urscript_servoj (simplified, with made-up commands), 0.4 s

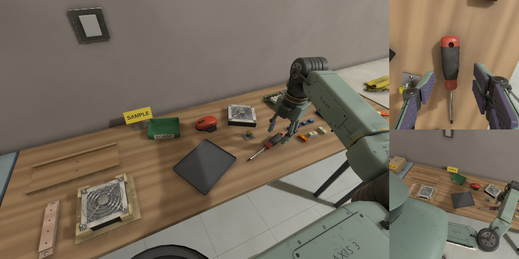R joints 95 96 -84 80 -85 96 60, 569 -483 70, 0 0 -100, -96 -27 0, 55. Torso joints 609. Base. Head -20 44. Camera 233 -28 543, 68 -25 -69, -34 -94 0
servoj([1.6541, 1.6834, -1.4741, 1.3891, -1.4758, 1.6830, 1.0388])
rq_move(139)
set_torso([0.609])
set_base([0.000, 0.000, 0.0000])
set_head([-0.3490, 0.7685])

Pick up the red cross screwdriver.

servoj([1.6268, 1.6336, -1.5215, 1.3551, -1.5185, 1.6298, 1.0154])
set_base([0.000, 0.000, 0.0001])
